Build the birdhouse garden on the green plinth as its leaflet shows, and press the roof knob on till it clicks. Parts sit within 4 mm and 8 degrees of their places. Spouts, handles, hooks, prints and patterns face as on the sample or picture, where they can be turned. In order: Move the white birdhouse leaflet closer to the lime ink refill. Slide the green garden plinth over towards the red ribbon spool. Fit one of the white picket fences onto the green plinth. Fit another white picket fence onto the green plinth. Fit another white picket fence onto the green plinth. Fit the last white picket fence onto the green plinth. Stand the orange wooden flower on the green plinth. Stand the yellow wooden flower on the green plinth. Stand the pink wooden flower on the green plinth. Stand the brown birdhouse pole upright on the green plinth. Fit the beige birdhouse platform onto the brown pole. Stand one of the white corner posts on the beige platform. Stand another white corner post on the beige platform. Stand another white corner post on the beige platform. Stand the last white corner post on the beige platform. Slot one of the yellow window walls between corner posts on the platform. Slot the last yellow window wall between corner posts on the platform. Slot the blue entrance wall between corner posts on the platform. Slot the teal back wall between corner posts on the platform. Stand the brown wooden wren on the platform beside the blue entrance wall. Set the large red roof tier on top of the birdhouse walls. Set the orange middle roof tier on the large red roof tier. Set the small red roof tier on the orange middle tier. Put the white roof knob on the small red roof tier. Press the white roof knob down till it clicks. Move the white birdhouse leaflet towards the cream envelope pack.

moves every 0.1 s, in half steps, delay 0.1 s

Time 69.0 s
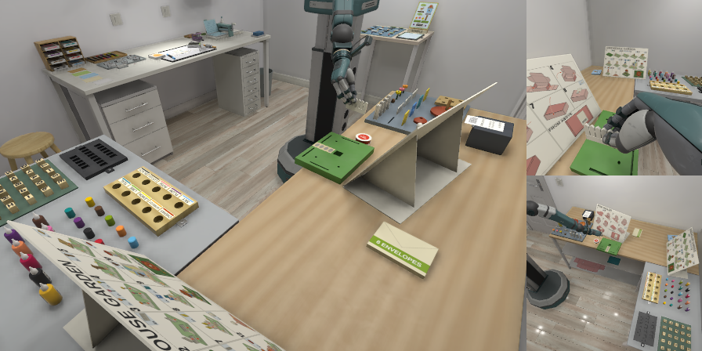C538 R572596469544579457429501429000t515538624i524553626m506553625e574500581

R500540500e500540500
R498534501e500536500
R498538501e500538500
R500538500e500538500
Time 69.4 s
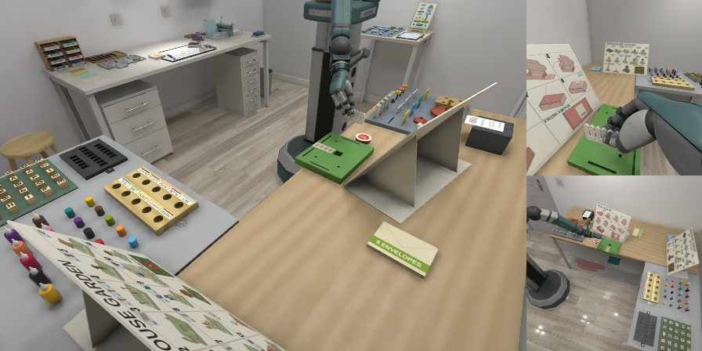C538 R572605469544579457429501429000t515538624i524553626m506553625e574509581

R500534500e500534500
R501532502e500532500
R501524502e501526502
hold
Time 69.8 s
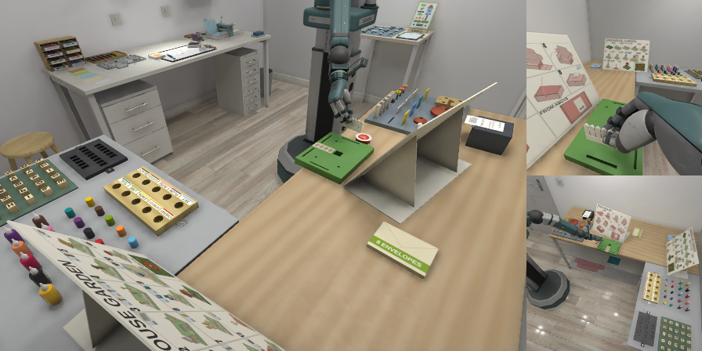C538 R572612469544579457429501429000t515538624i524553626m506553625e574515581

R500500500
hold
hold
hold
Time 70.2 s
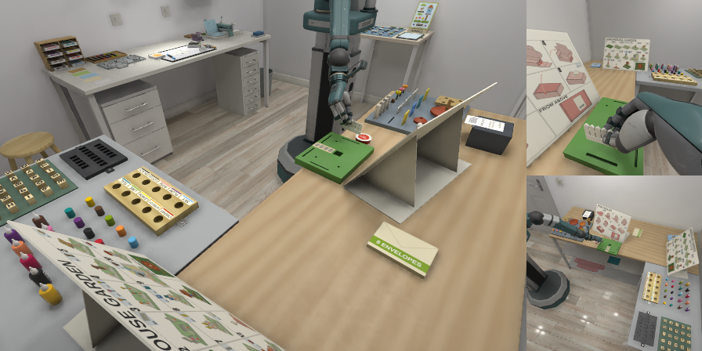C538 R572613469544579457429501429000t515538624i524553626m506553625e574516581

R510508503501498502500
R520514508499496503500
R526520512499494503500
R526524512499494503500
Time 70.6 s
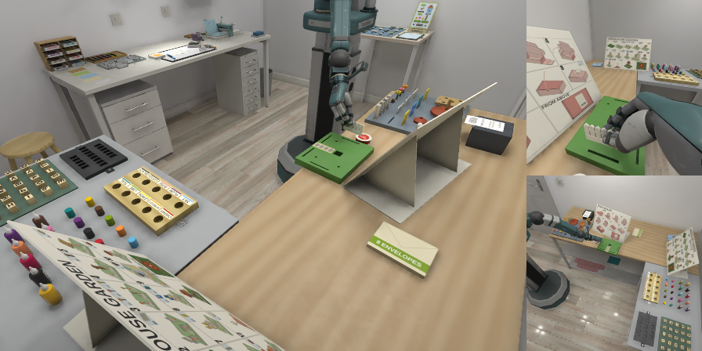C538 R575615470544579458431500428000t515538624i524553626m506553625e576516581

R518522508499496503500
R510518505
R505512502500498500500
hold
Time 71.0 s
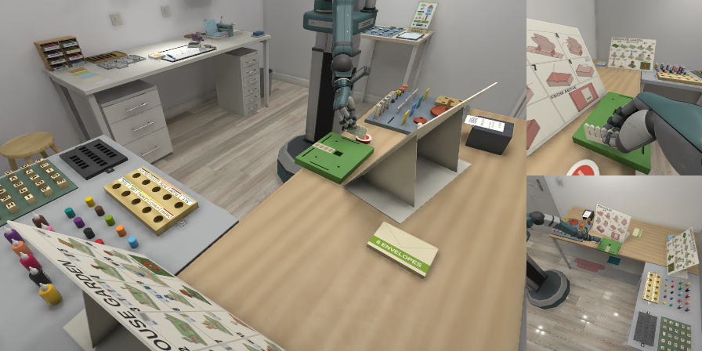C538 R578619472544580458433499426000t515538624i524553626m506553625e577518580

hold
R500500500500500500500
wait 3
R489504500497502499500
R480506498497504497500
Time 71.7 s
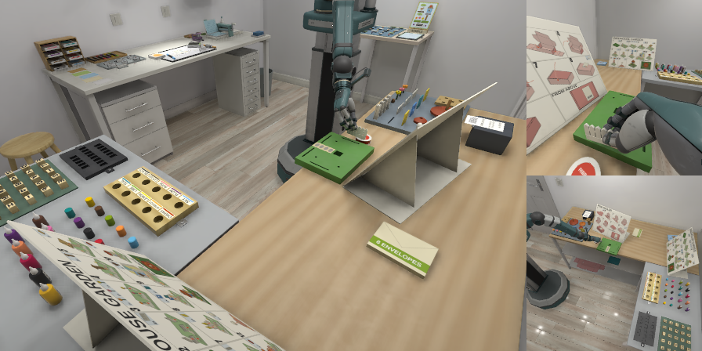C538 R578620472544579458432498426000t515538624i524553626m506553625e576519580

R478508499497506497500
R483506500
R489504500497502499500
R493502498
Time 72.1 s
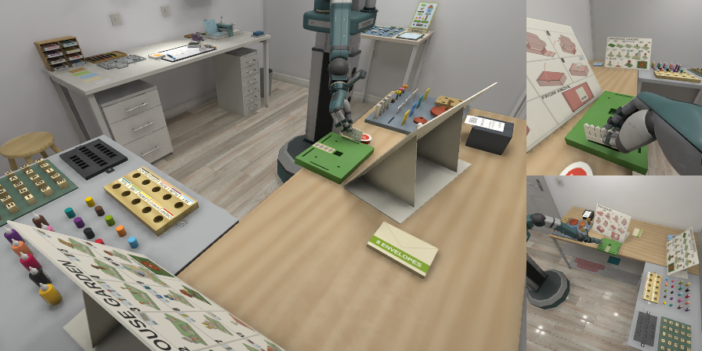C538 R574621471544578455430498428000t515538624i524553626m506553625e575521580

hold
hold
Rt501505499i500498500m500497498
hold
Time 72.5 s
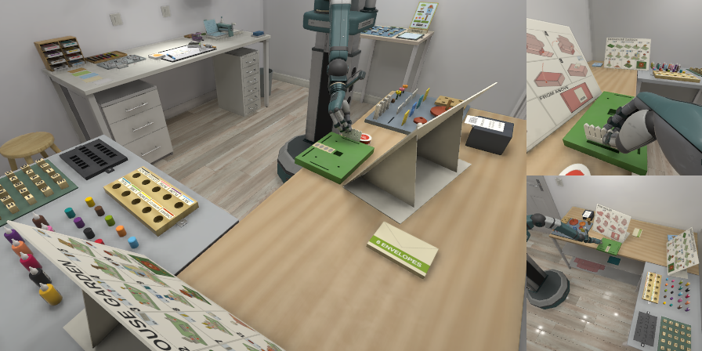C538 R574621471544578455430498429001t515538624i524553626m506553625e575521580

hold
hold
R501504504
R502510506
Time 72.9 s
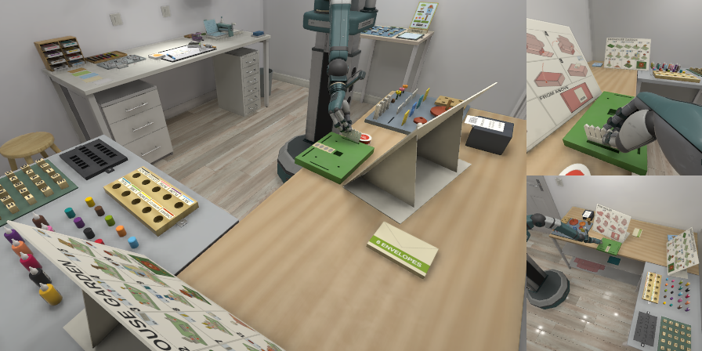C538 R574621471544578455430498429001t516537625i525553626m507553624e575521580

R502512506
R501510502
R498506501
R497502499
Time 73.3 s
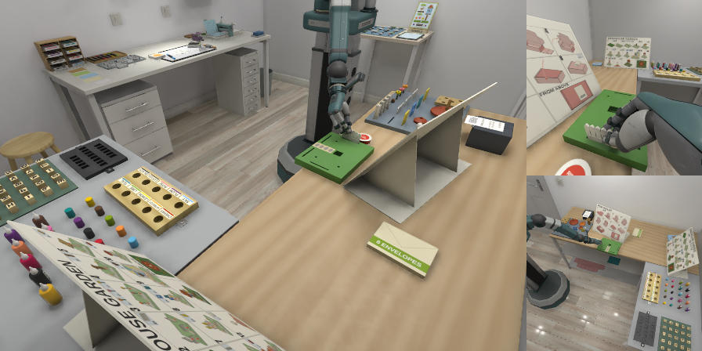C538 R574623472544578455430497429001t516537625i525553626m507553624e575522580

R497502497
R497502497
hold
R502500499499500498500
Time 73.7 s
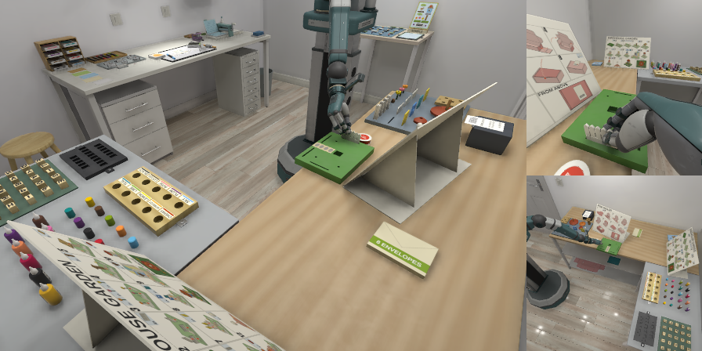C538 R573624471543578455430498429001t516537625i525553626m507553624e575523580

R504502499
R504502499
R502504499
R500504500
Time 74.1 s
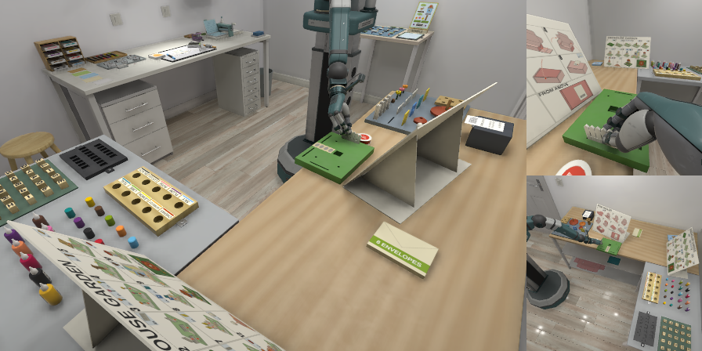C538 R574624471544577454430498429001t516537625i525553626m507553624e575524580

R500508500
R500510500
R498512501500500500500
R498512501
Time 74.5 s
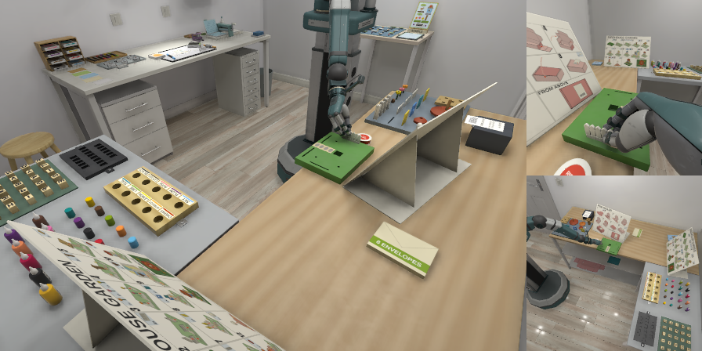C538 R574626471544577454430498429000t516538624i525553626m507553624e575525580

hold
hold
hold
R501500502t500502499i499499499m500498499
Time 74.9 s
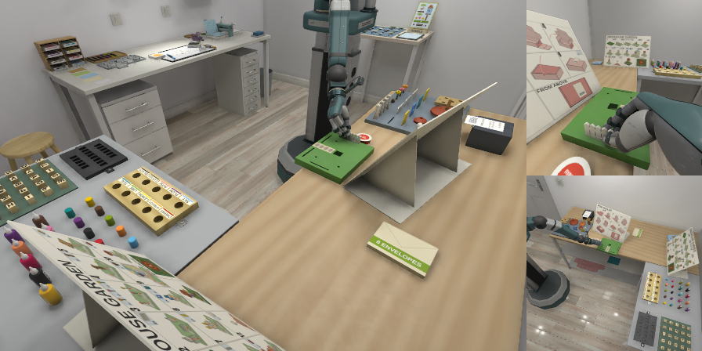C538 R574626471544577454430498429000t516537625i525553626m507553624e575526580

R499498503t499500500i500499500m500499500
Rt500498500i500502500m500502500
Rt500496500i500505500m500504500
Rt500494500i499508499m500507500
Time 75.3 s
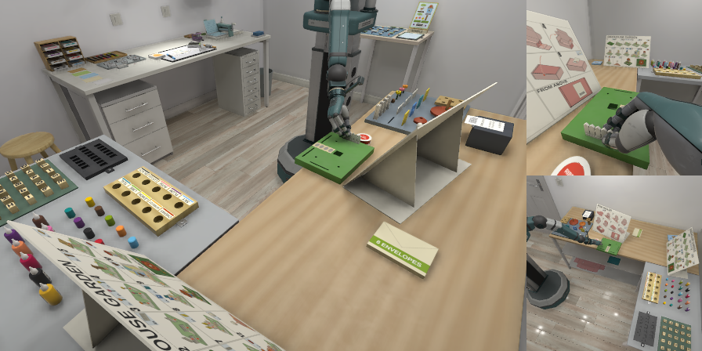C538 R574626472544577454430498429004t516535625i524554626m507555624e575525580

Rt500496500i500508500
Rt500499500i500505500
hold
R500496500i500500499m499501501
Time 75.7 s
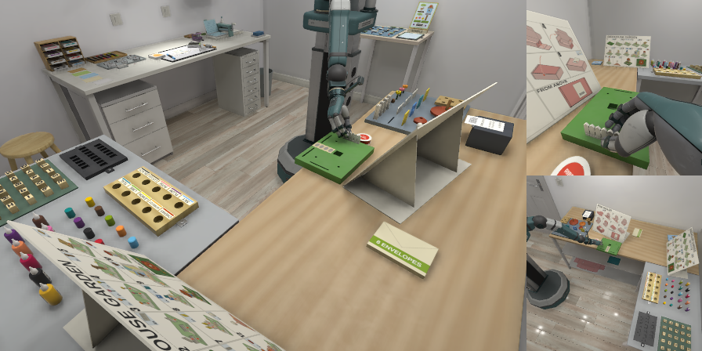C538 R574626472544577454430498429014t515532625i524562626m507561625e575525580

R500482500
R503466501
R511454507500494506500
R523456517502488512500
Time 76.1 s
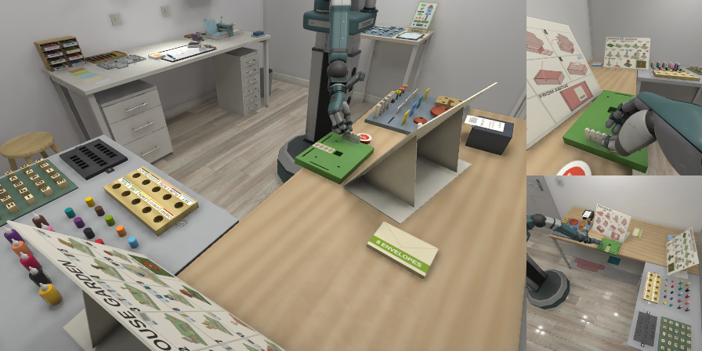C538 R575620472543578455431497428014t516532625i524561625m506561626e575519580

R538466525502482518500
R549478531504476522500
R553484536504474524500
R554488538502472525500
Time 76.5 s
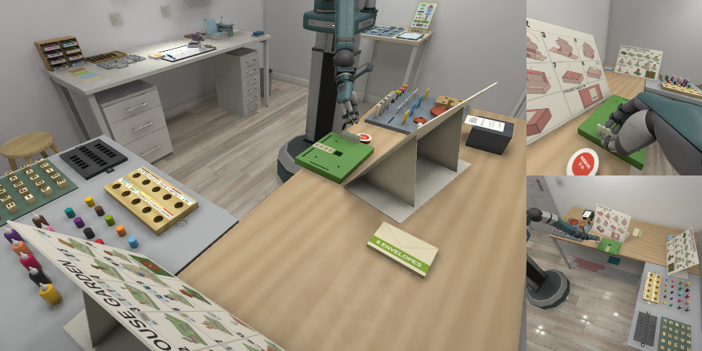C538 R583615479538585463445489417014t516532625i524561625m506561626e579509582

R552490539502472525500
R554492538502472525500
R552492539502472525500
R552494539502472525500
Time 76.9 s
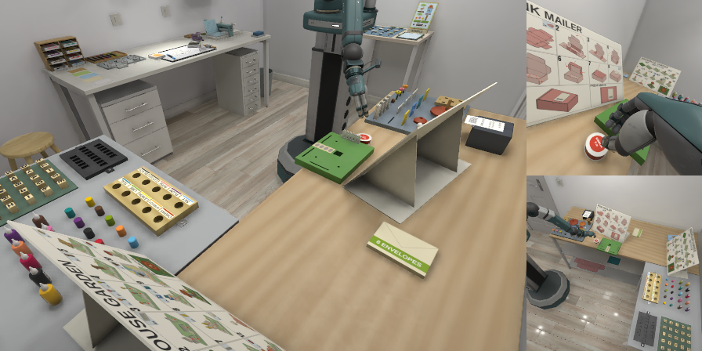C538 R594613488528592471466481408014t516532625i524561625m506561626e584502584

R551494537502472525500
R551494537500472523500
R549494538500472523500
R549494538500470523500
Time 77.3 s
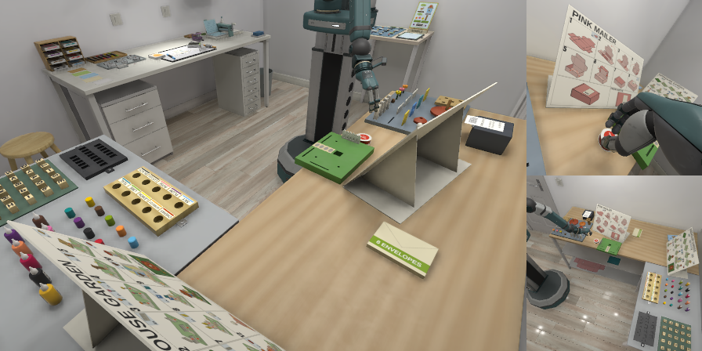C538 R603612496517596476489478403014t516532625i524561625m506561626e589496586

R549494536500470523500
R551494535500470523500
R549496536499472522500
R547498536497472522500
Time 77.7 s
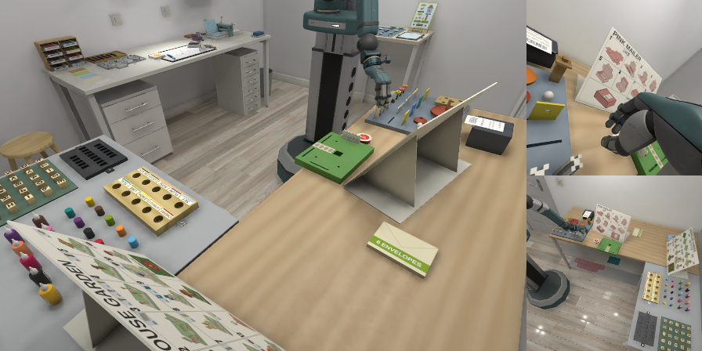C538 R613611503505597478514477404014t516532625i524561625m506561626e595492589

R547498536497470522500
R546500534497470522500
R546500534497470522500
R544502535497470522500
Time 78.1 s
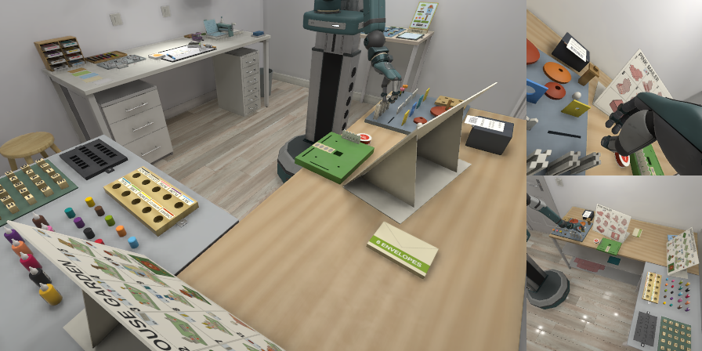C538 R622611511493597475539479410014t516532625i524561625m506561626e600489592

R546502534497470522500
R546504534495470521500
R544506533495470521500
R544508535495470521500
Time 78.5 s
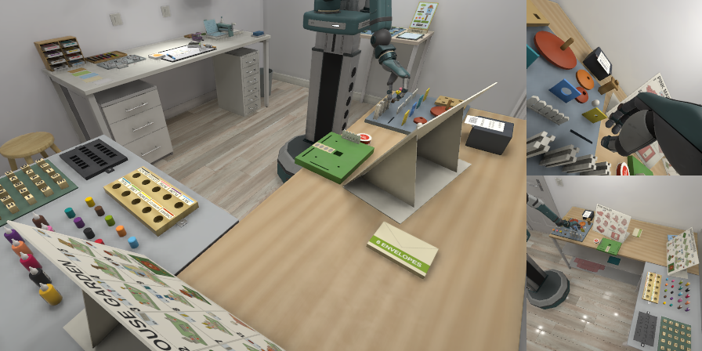C538 R631612518484594469560484422014t516532625i524561625m506561626e606488594

R546510533495470521500
R544512533495470521500
R544514533495470521500
R544516533494470519500
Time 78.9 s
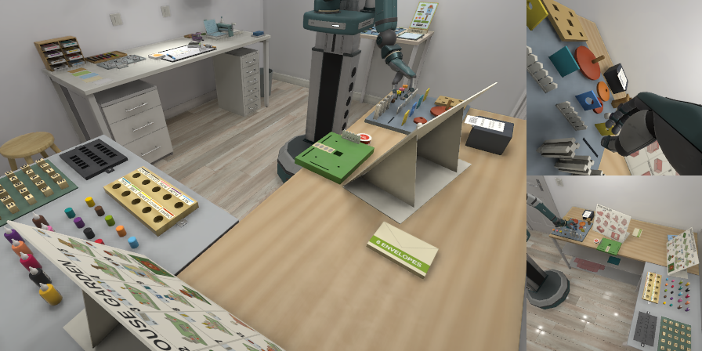C538 R639614524477589461578493438014t516532625i524561625m506561626e611488596

R541522532493472517500
R535528528493474515500
R524530519495484510500
R512526509498492505500
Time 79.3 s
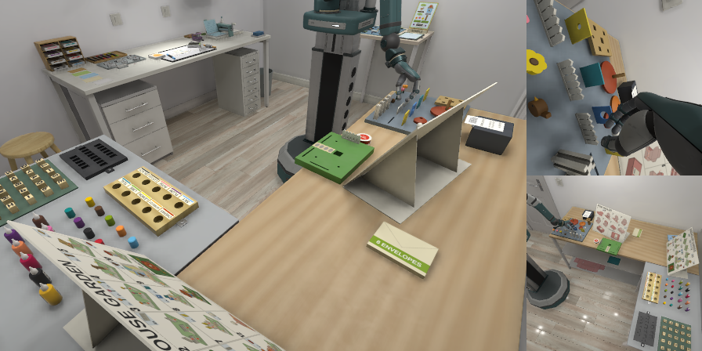C538 R646619529475584452588499453014t516532625i524561625m506561626e617492596

R505518502
R503510501
hold
hold
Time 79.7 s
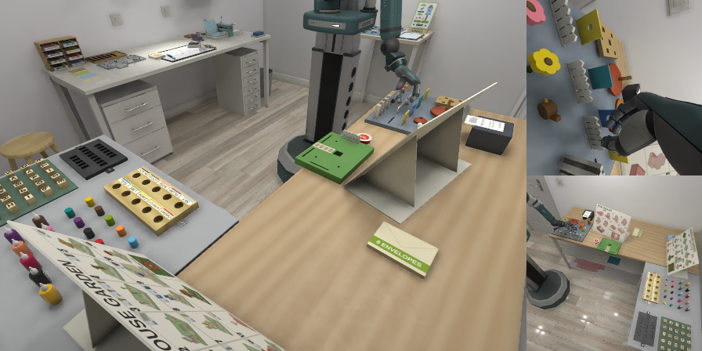C538 R647622530475584452589500454014t516532625i524561625m506561626e617494595

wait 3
R498514505
R495526510
R496530508
R499524503
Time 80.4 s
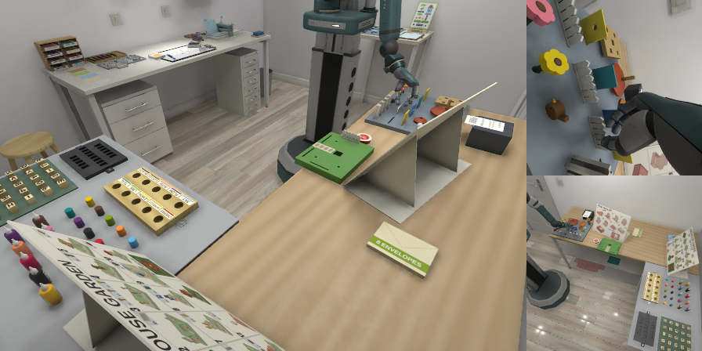C538 R646626531475584452589500454014t516532625i524561625m506561626e618497594

R500514500
R500504500498498501500
hold
R501500502500500500500
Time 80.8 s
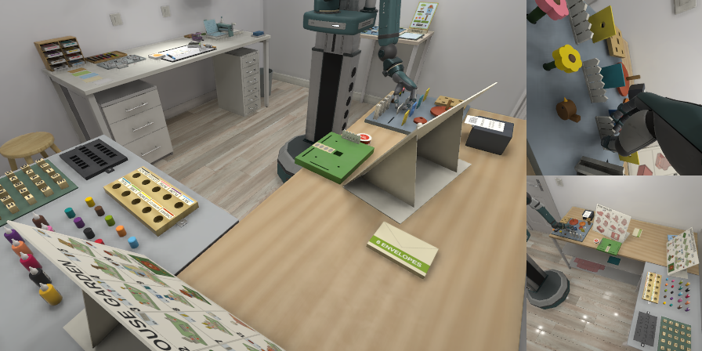C538 R646628531475584451589500454014t516532625i524561625m506561626e618499594

hold
hold
Rt500506500i500497501m500495500
hold
Ri500495500m500494500
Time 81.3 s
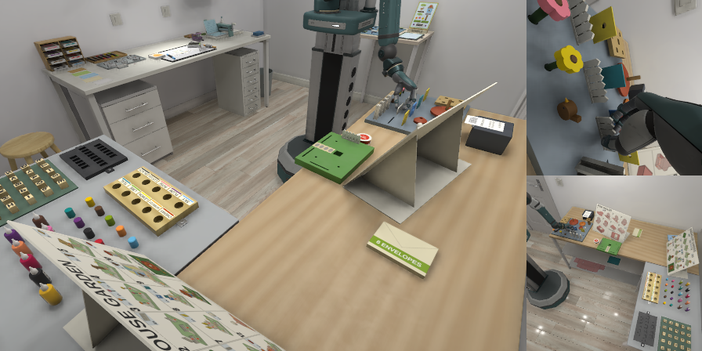C538 R646628531475584452589500454008t516536625i524560626m506558626e618499594

Rt500505500i500493500m500494500
Rt499505500i500494500m500494500
Rt500501499i499499499m500499499
Rt500505497i499498498m500499498
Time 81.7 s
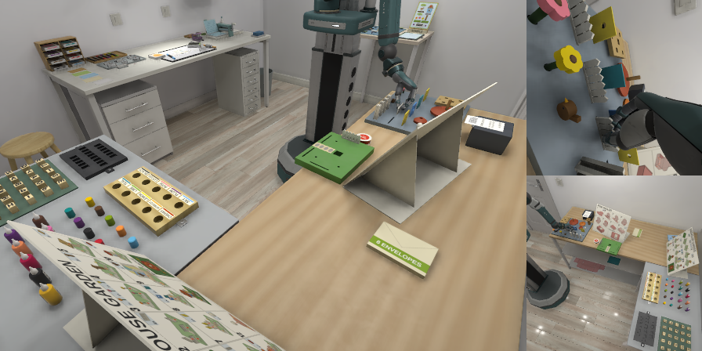C538 R646628531475584452589500454001t515538625i525556626m506553626e618499594

Rt500506497
Rt500506498i499497499m500498499
Ri499496499
hold
